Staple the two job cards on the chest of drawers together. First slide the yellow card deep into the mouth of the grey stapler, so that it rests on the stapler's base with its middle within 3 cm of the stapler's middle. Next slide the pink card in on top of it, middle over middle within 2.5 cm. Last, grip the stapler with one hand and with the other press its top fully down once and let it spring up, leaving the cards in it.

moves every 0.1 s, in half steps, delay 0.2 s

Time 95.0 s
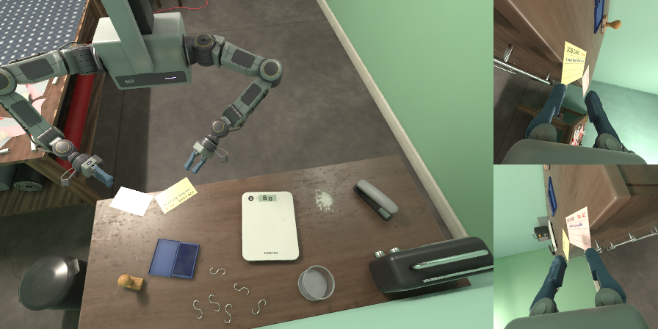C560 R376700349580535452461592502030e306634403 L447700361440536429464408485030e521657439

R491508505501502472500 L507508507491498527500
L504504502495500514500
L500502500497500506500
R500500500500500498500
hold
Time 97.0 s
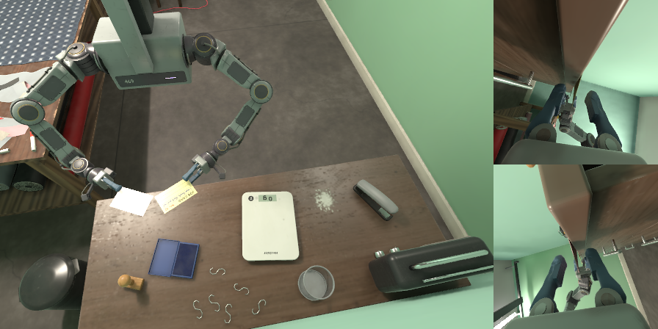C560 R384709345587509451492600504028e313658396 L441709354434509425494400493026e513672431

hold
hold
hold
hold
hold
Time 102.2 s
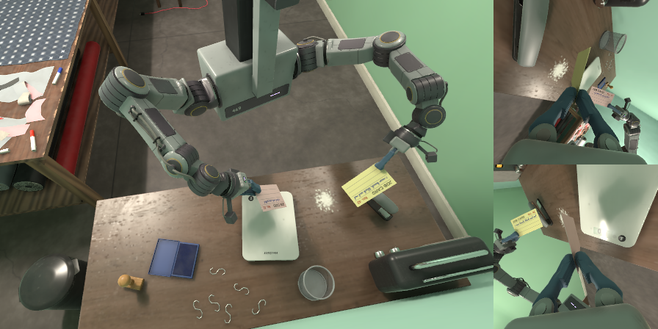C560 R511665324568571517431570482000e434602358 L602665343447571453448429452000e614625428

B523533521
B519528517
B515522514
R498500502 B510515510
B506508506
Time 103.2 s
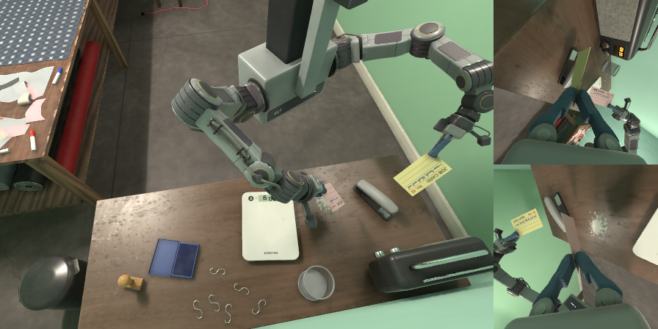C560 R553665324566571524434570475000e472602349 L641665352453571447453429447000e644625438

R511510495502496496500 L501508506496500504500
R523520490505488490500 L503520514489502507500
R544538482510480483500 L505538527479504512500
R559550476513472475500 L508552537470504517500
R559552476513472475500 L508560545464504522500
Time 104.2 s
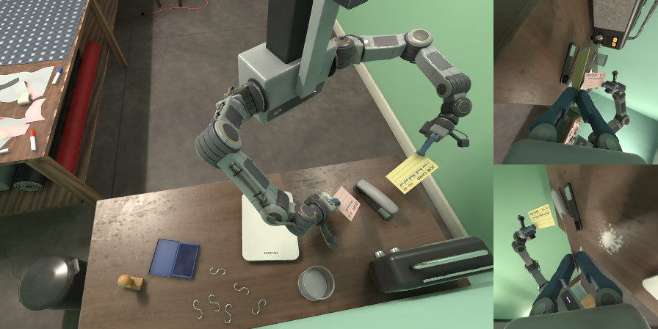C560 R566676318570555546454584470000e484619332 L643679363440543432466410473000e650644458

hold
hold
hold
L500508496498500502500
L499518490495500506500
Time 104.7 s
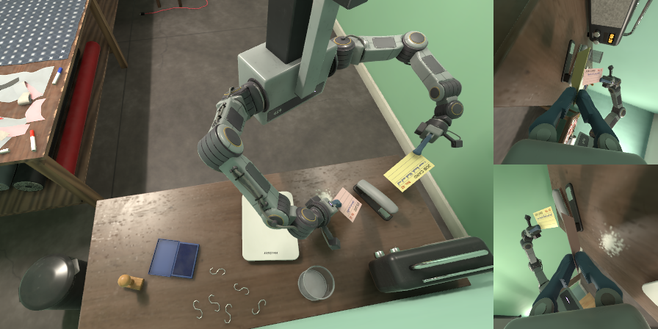C560 R566677318570555546455584470000e484620332 L643682365439539431468408477000e650646459

L500536480493500509500
L499550474491498513500
L497558468488498515500
L493560465488498517500
L484552464490498515500
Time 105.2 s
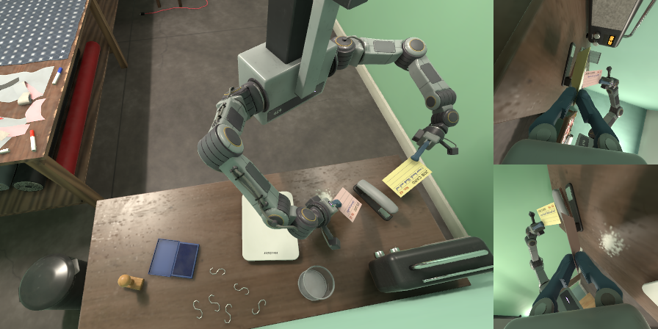C560 R566677318570555546454584470000e484620332 L643688361437532429474405481000e650649456

L471542465491498513500
L459530468493498509500
L453520471493498507500
L448514475495500506500
L448510477
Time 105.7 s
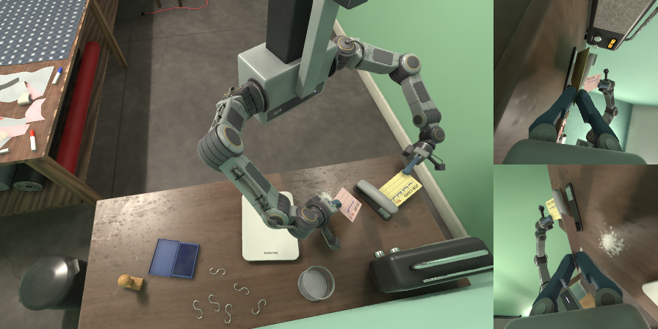C560 R566677318570555546454584470000e484620332 L636699353435520427484402488000e648661447

L450510479498500504500
L452508479
L454508481
L455508483
L459508486
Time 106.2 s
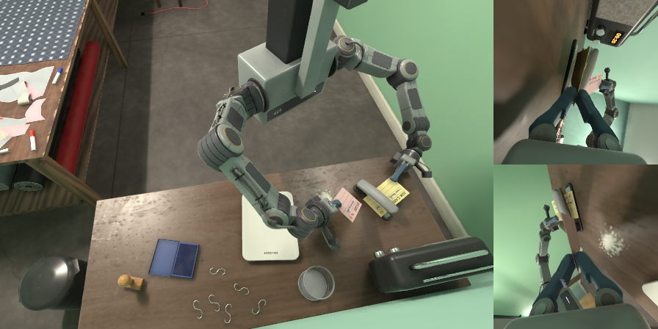C560 R566677318570555546454584470000e484620332 L625701348434517427486401490000e647664444

L463508488
L475506491e496510496
L484502494500500500514e498506498
L492500497e498504500
Le500500500
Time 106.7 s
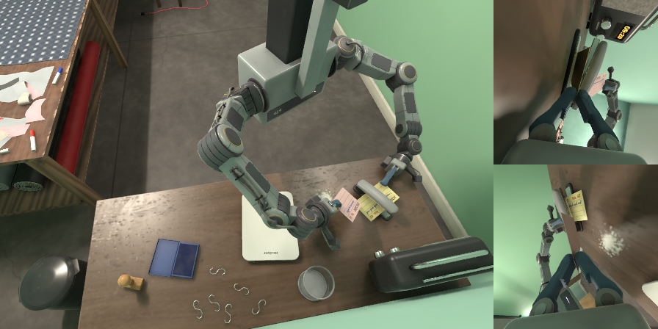C560 R566677318570555546454584470000e484620332 L618702345434517426486401490002e646666442

hold
L500502500502500498500
R496504496502502496500 L500502500505500494500
R493510489503506490500 L500502500509500487500
R490520479504512482500 L498504498516500478500
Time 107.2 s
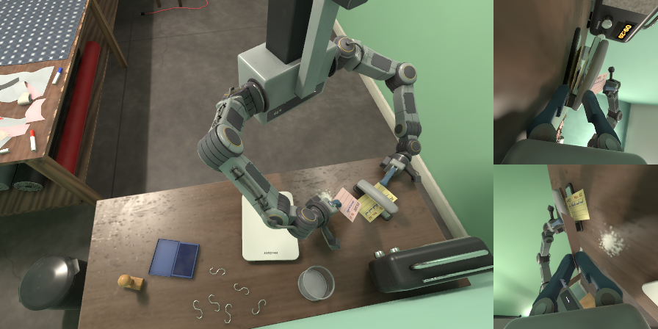C560 R566677318571554546455584470000e484620332 L618702345434518427485402489020e647665442

R487528473505516474500 L498504498521500470500
R487538469505518470500 L498506498526500464500
R491542469507516471500 L502504502526500464500
R500548476507512475500 L511504509521500472500
R508552483508510479500 L524500519514500481500
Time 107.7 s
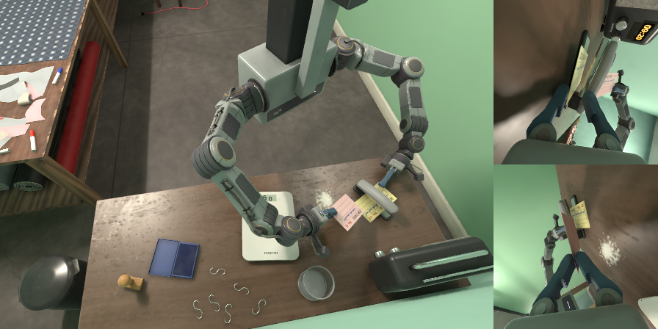C560 R564682313582541540466591477000e479628330 L617703345440540431467409476020e648658441

R513548491508506485500 L535492530509500489500
R512538497507502489500 L540480540507498491500e508482539
R508522499 L529456551511494487500
R504510500 L514432558516492483500
L500424556518490482500
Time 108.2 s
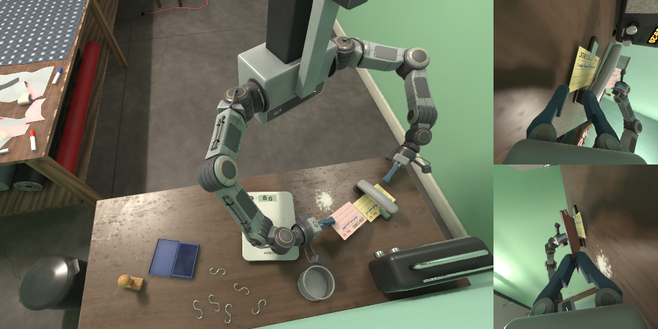C560 R566692310589527538478596484000e480643327 L623701351447554435456417467020e649651443

L495432548516492483500
L495454532511494487500
L496476516
L498490504
hold
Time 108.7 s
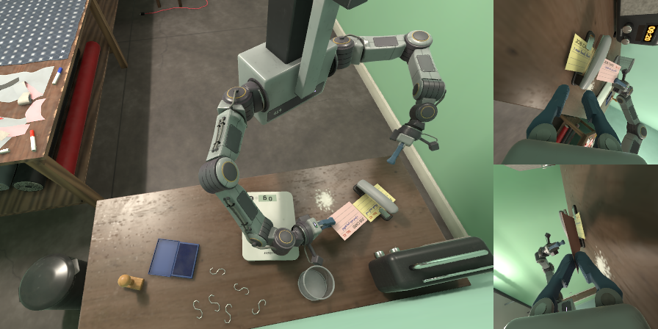C560 R566693310589526538478596484000e481644327 L624687361459567438449427455020e650641454

hold
hold
R508504501 L492502497501500494538
R516506502502500498500 L482502494502500484500
R530510505502502496500 L467502489503498468500
R540514506503502494500 L455502483504498456500
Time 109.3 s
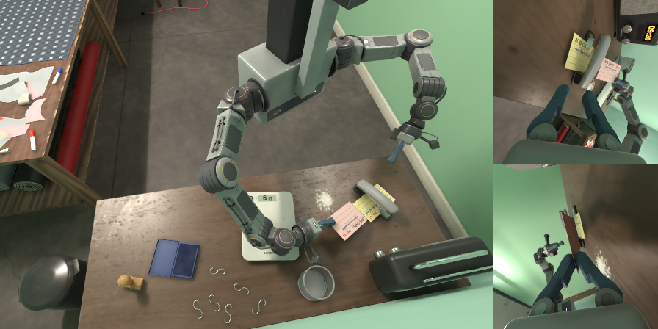C560 R566693310589526538478596484000e481645327 L623687361459567438448427455020e650640454

R550518507505502494500 L444502480506498444500
R554520507505500494500 L438504478508498439500
R555520512505500494500 L436508475508496437500
R553518515505500494500 L438514474510494437500e422440355
R548516523505502494500 L441526472514492439500e397452347
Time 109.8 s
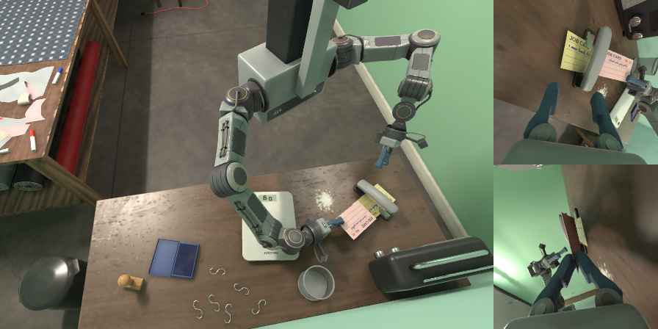C560 R575696312590522539482597487000e488650326 L613688357485579441428450451052e647632441

R543512530 L443534470518490445500e372458352
R539510536502502496500 L452536475517490455500e371464382
R536510538502500496500 L466530482513490467500e386470418
R536510540 L483520490508494481500e424480456
R534508538 Le458486482
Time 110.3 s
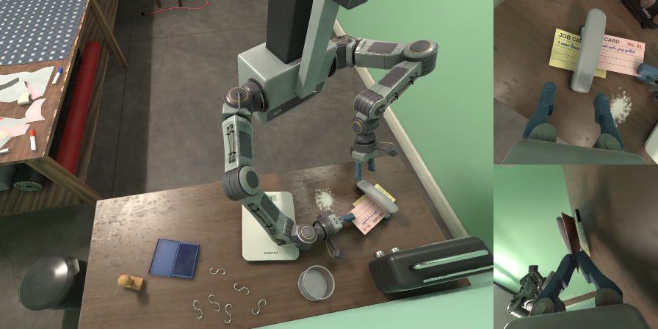C560 R586699317591518539485598490000e496655326 L600694351524584451418491444058e625621409

R530506537
R529506535
R525506533
R523506528
R516504520
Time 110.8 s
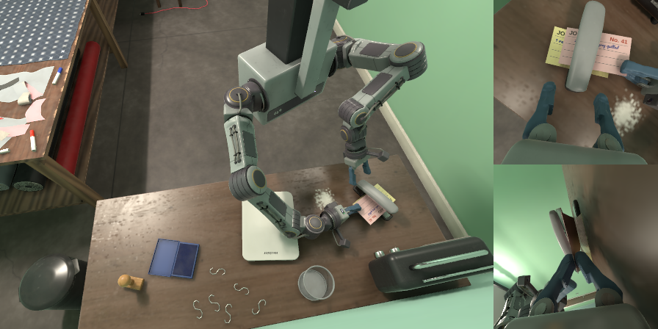C560 R593701325591516539487599490000e500656327 L598696350532583454419500442058e615618404

R509502513500500500510
R503500506500500500509
R502500502
hold
hold
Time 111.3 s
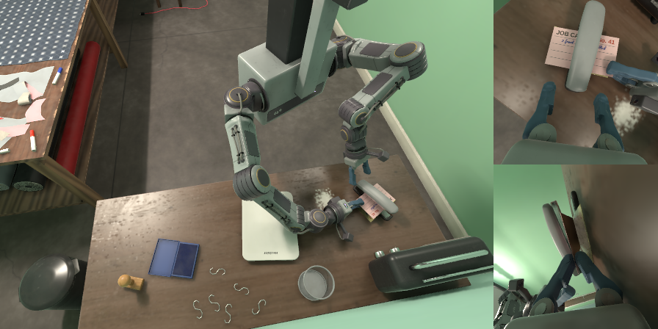C560 R597702330591516539487599490009e503656327 L598696350532583454419500442058e615618404

hold
hold
R500500500495500506500
R500500500493500511500
R502502500486500521500
R504502502481500526500
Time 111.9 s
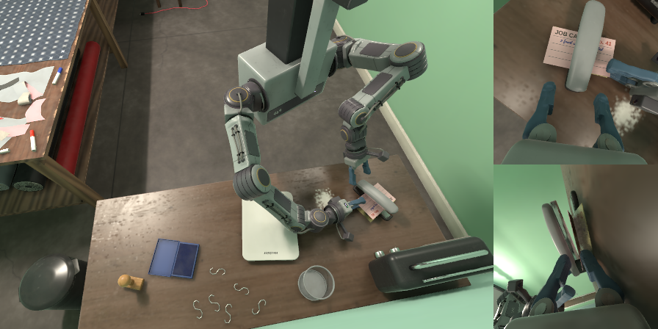C560 R597702330590518539485598489015e503656327 L598696350532583454419500442058e615619404

R504502502477500532500
R502502502474500536500
R500502500474500536500
R496502498474500534500
R489502493479500528500
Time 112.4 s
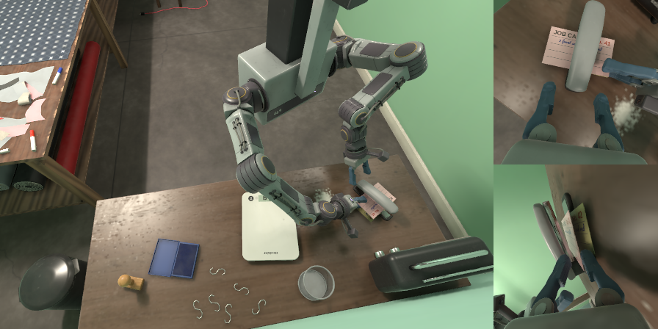C560 R597702330584543534465590474015e506643327 L598696350532583454419500442058e615619404

R481500486486500521500
R470498477495500514500
R463492470501502508500
R465482466509510511500
R477472468518516518500
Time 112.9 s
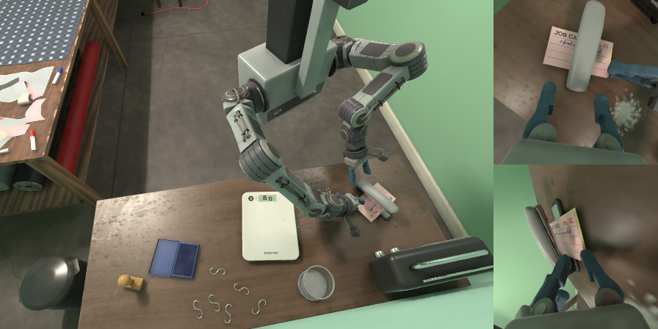C560 R593702327575560528450579465015e507631329 L598696350532583454419500442058e615619404

R493462469528522525500
R505456472531526529500
R522448482533530529500
R541446492529530529500
R564442502525530529500
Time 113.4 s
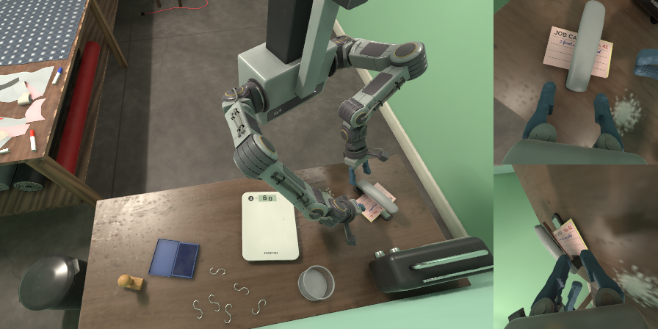C560 R591694320568568528432572490015e506625331 L598696350532583454419500442058e615619404

R579442510521528526500 L500500500
R577448514518526522500
R561458512512520517500
R537474508507512511500
R518488504
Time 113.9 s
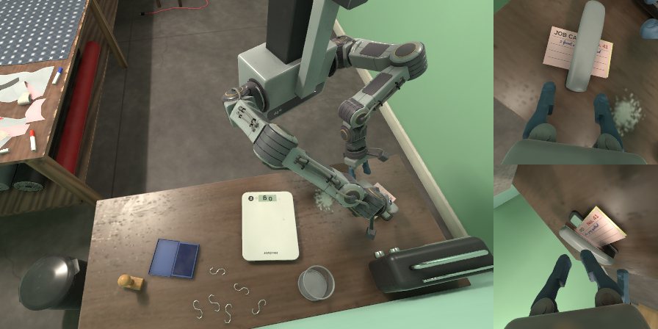C560 R606682322560576527420558516015e519623336 L598696350532583454419500442058e615619404

hold
hold
R500500500
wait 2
R506504501500502500485 L502508496
R514510501 L507516493
R526520505 L512528485
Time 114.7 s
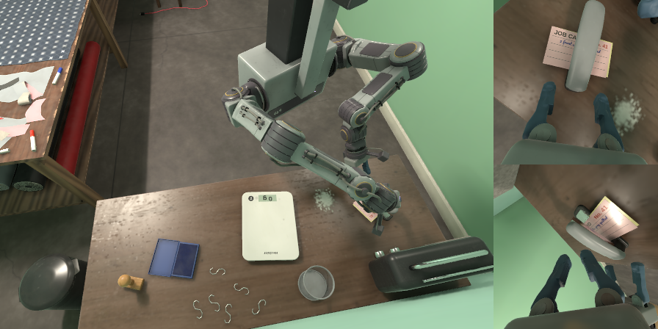C560 R608681322559577526419556518015e521622338 L598696350532583454419500442058e615619404

R536526506 L516536480
R541532508 L516540478
R542530506 L516538478
R534526505 L512534483
R526518505 L509526487
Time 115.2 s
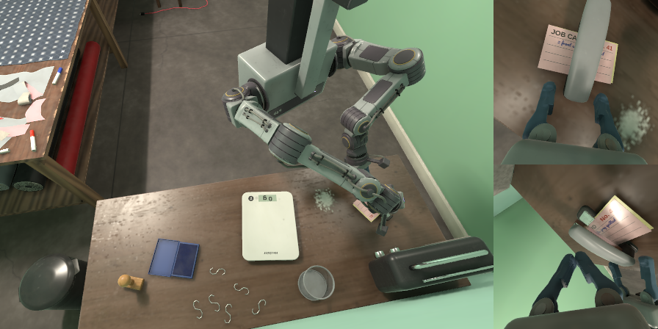C560 R614685323559577526419555519000e527627339 L601702346532583455419500442058e616623402

R514510501 L505514492
R506504501 L502508496
hold
hold
hold
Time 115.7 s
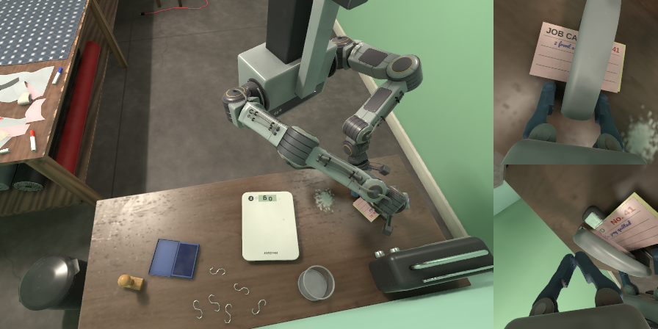C560 R619689324559577526419556519000e532632341 L603707344532583454419500442058e616627400

L500498500500500500475
hold
hold
hold
hold
hold
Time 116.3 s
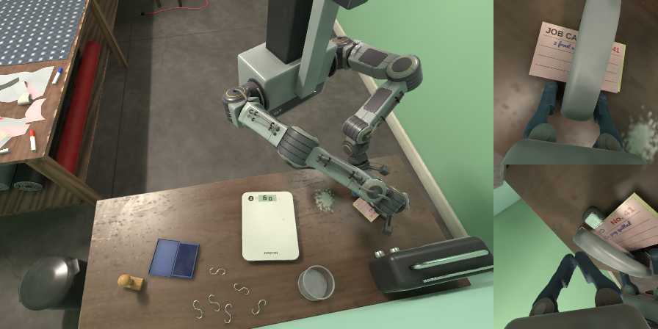C560 R619689324559577526419556519000e532632341 L603707343532583454419500442049e616627400

hold
hold
L500500500500500500493
hold
hold
L500500500500500500504
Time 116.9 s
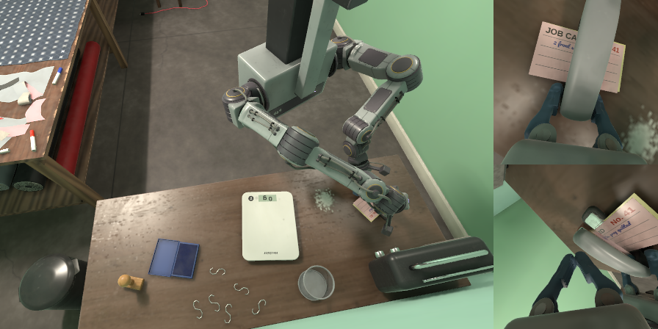C560 R619689324559577526419556519000e532632341 L603707343532583454419500442038e616627400

hold
hold
R500504500
R500508500
R500516500
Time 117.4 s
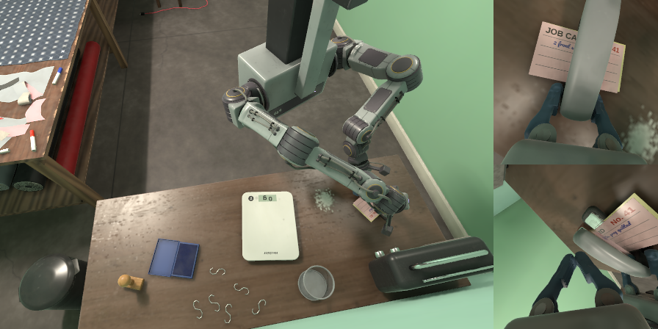C560 R619689324559577526419556519000e532632341 L603707343532583454419500442038e616627400

R500522500
R500528500
R500532500
R500536500
R500542502
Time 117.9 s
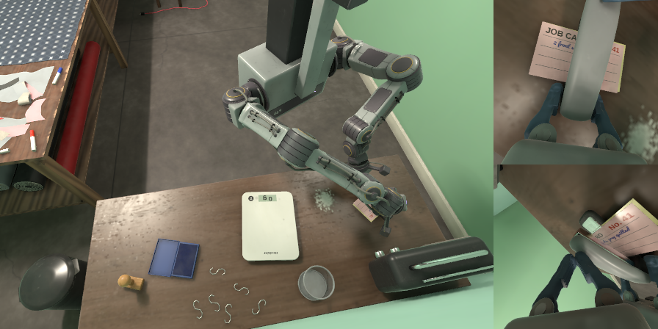C560 R619692324559576526419556519000e533634341 L603707343532583455419500442038e616627400

R498544504
R497548506
R495546506
R495542508
R495538508502502504500
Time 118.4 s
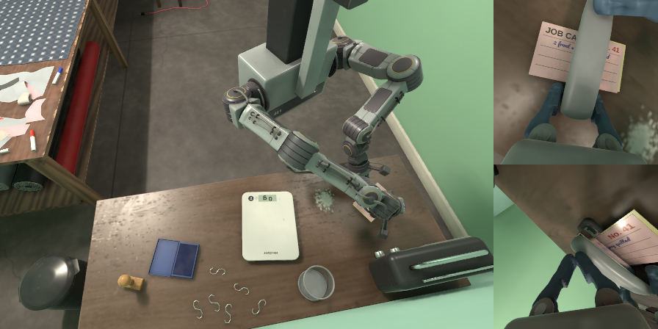C560 R620696323560576525420557519000e533637340 L603707343532583455419500442038e616627400

hold
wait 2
R495534508
R495526508
R495514508
R495498508
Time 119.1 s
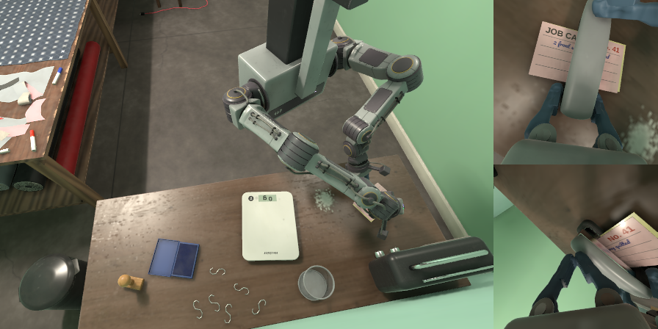C560 R620696323561575525420557519000e533637340 L603707343532583455419500442038e616627400

R495488508
R495478506502500502540
R485470505500500502540
R471460505500500502540
R449444505500500500540
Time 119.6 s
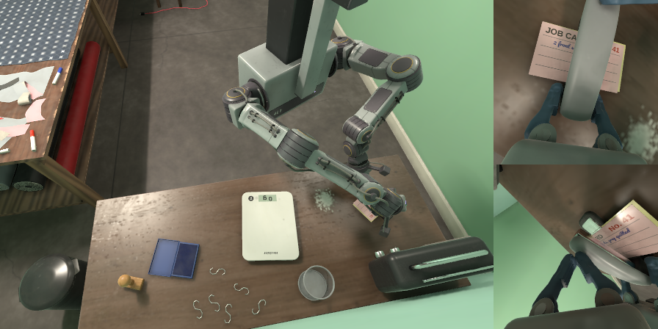C560 R619692324559576526420556520000e532634340 L603707343532583455419500442038e616627400

R427438507500500500540 L500500500500500500522
R411436509500500500534
R404438512
R414444511 L500502500
R429454509
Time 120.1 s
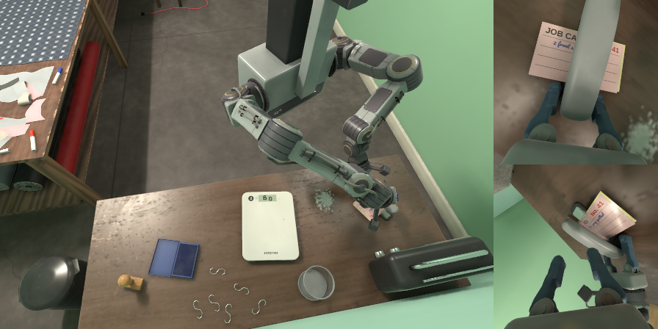C560 R605680325560576524420556520038e519621338 L603707343532583454419500442047e616626400

R453470505
R474484503 L500500500
L498494504
R496498502 L495486508
L490472515
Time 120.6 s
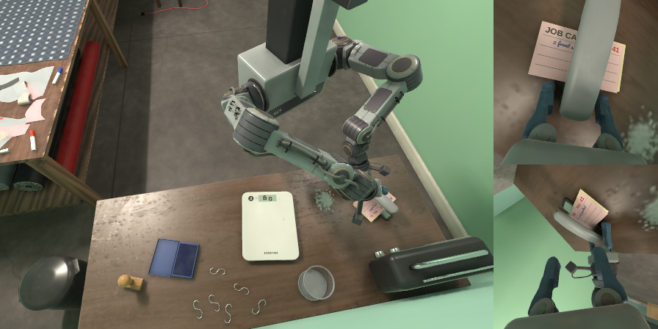C560 R593672327559576525420556520050e505611338 L603707344532583454419500442060e616626400

L486460523
L479446530
L474438536
L472428539e483438526
L472424541e478430534
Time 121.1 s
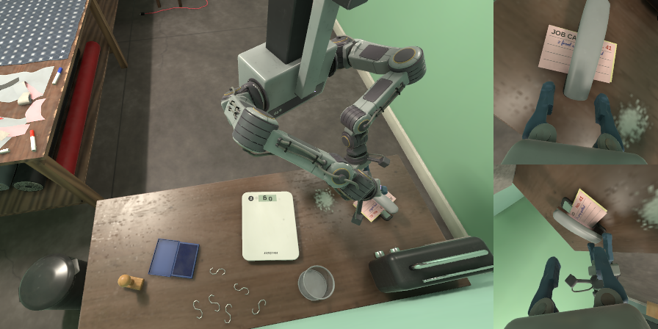C560 R592672327559577525419556520050e504611338 L599698349532583454419499442060e615619404

L474430538e478436534
L479444532e479446532
L486464521e481460524
L491480511e484474515
Le489486507
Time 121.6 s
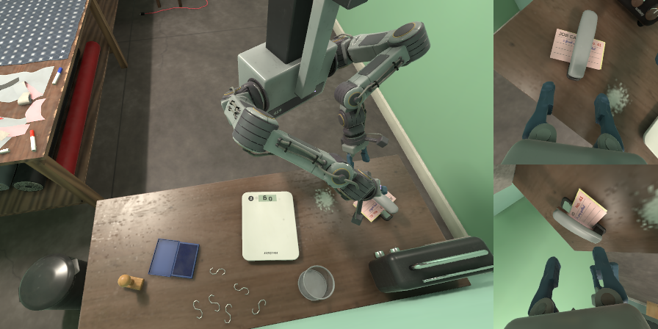C560 R592672327559577525419556520050e504611338 L594684356532583454419499442060e612608409

hold
hold
hold
hold
hold
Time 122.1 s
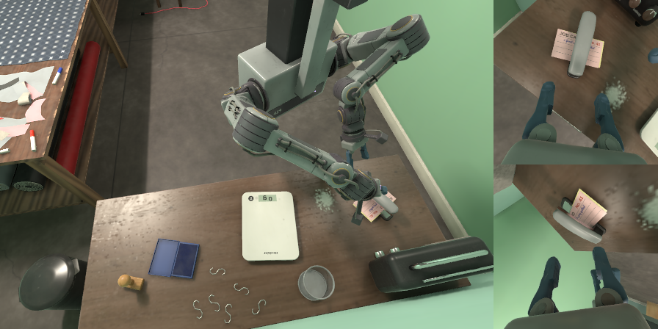C560 R592672327559577525419556520050e504611338 L593683357532583454419500442060e610604412

hold
hold
hold
hold
hold
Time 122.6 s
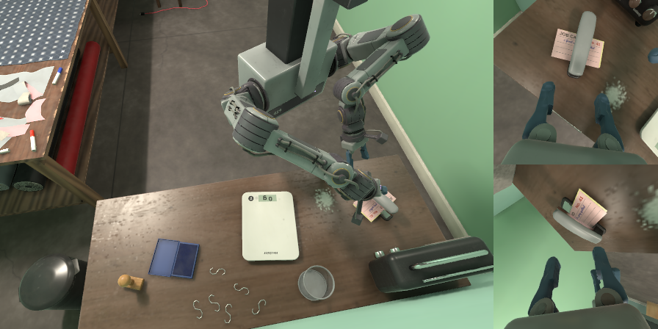C560 R592672327559577525419556520050e504611338 L593683357532583454419500442060e610604411

done
